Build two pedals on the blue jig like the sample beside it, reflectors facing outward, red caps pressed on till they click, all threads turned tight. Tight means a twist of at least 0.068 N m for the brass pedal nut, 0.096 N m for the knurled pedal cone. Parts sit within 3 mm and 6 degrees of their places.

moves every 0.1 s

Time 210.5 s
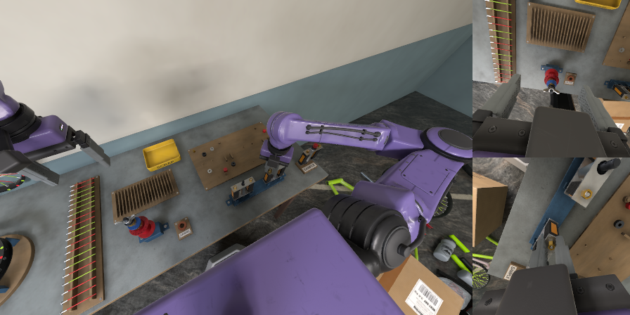C555 R534628326500600500404500527016e615571304 L412579296500600500589500545094e399516213 E473555

R500499499500447500500
R500500500500469501500
R500500500
hold
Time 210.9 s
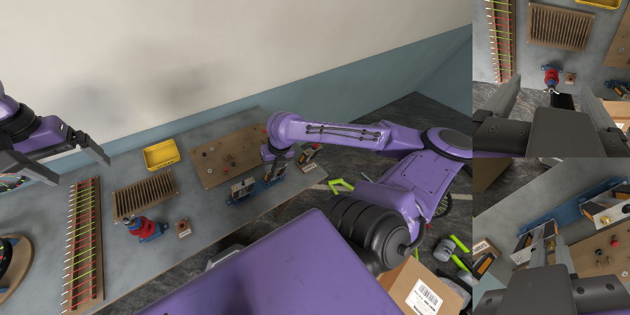C555 R534628326500600500402499481016e615571303 L412579296500600500589500545094e399516213 E473555

R500500500500499500500
hold
R500500500500500500484
hold
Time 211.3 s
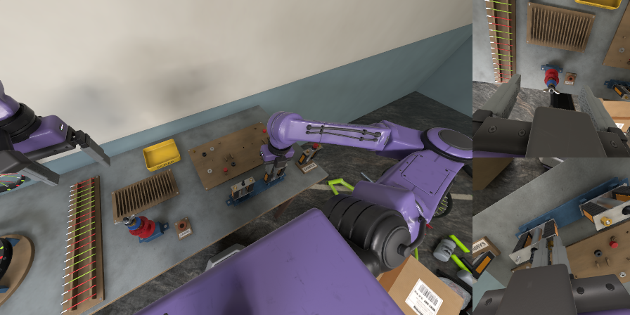C555 R534628326499600500402499480009e615571303 L412579296500600500589500545094e399516213 E473555

hold
hold
R500500500500504500500
R500500500500521500500
R500500500500540499500
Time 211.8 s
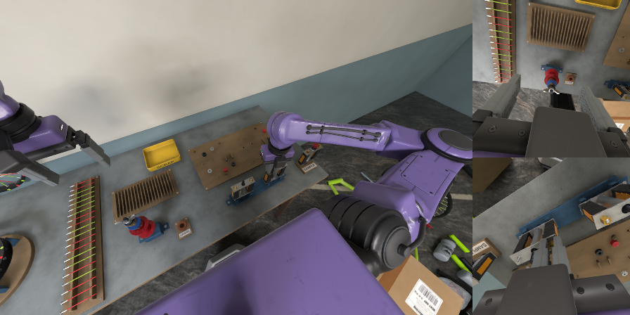C555 R534628326499600500402499482009e615572303 L412579296500600500589500545094e399516213 E473555

R500500500500555499500
R500500500500562499500
R500500499500564500500
R500500499500565500500
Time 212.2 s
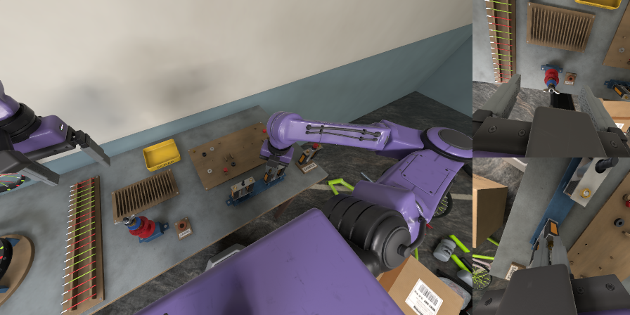C555 R534628326500600500412500547009e615571303 L412579296500600500589500545094e399516213 E473555

R500500499500566500500
R500500500499566500500
R499500500499566500500
R499500500499565500500
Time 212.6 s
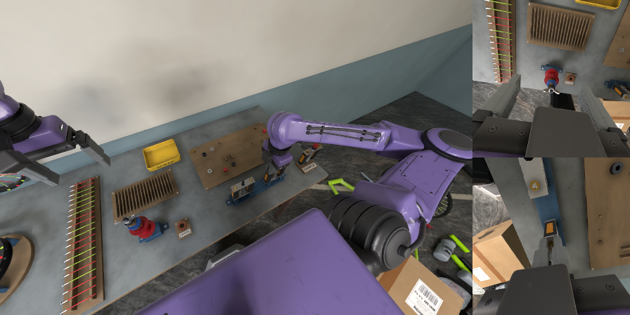C555 R534628326499600500465500594009e615571303 L412579296500600500589500545094e399516213 E473555

R500500500500560499500
R500500499500552500500
R500500499500541500500
R500500500500532500500
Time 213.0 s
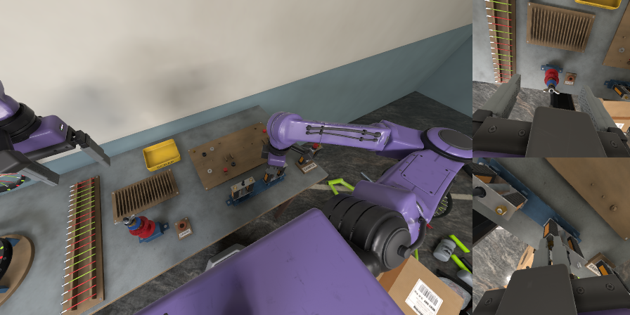C555 R534628325500600500524500597009e615571303 L412579296500600500589500545094e399516213 E473555

R500500500499526500500
R500500500499524500500
R500500500499523500500
R500500500500522500500
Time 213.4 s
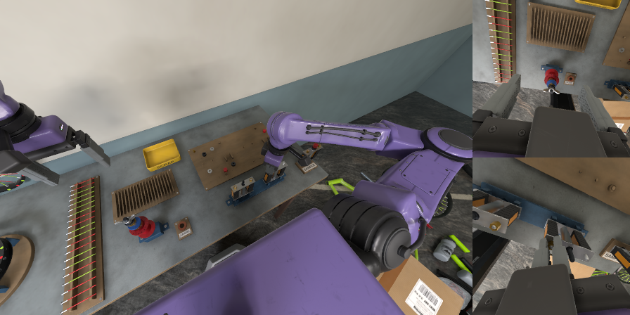C555 R534628325500600500550500587009e615571303 L412579296500600500589500545094e399516213 E473555

R500500500500522500500
R500500500500523500500
R500500500500529500500
R500500500500536500500
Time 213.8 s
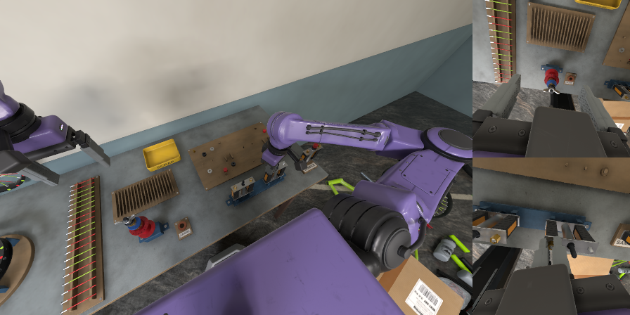C555 R534628326500600500571500570009e615571303 L412579296500600500589500545094e399516213 E473555

R500500499500544500500
R500500499500550500500
R500500499499553500500
R500500500499552500500
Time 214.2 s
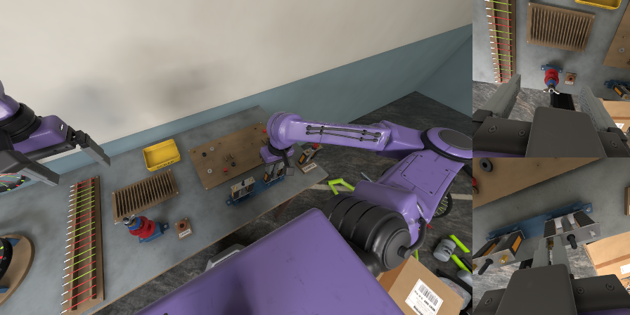C555 R534628325500600500596500527010e615571303 L412579296500600500589500545094e399516213 E473555

R500500500499538500500
R500500500500522500500
hold
hold
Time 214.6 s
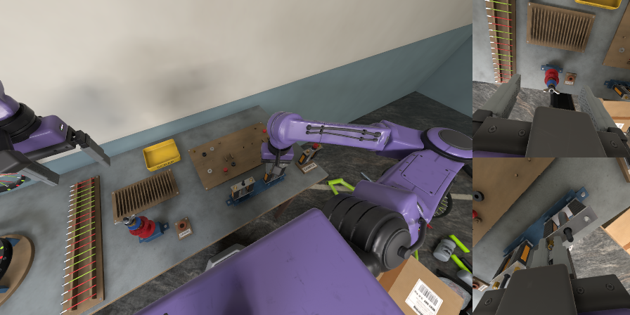C555 R534628325499600500600501495010e615571303 L412579296500600500589500545094e399516213 E473555

hold
hold
R500500500500501500510
hold
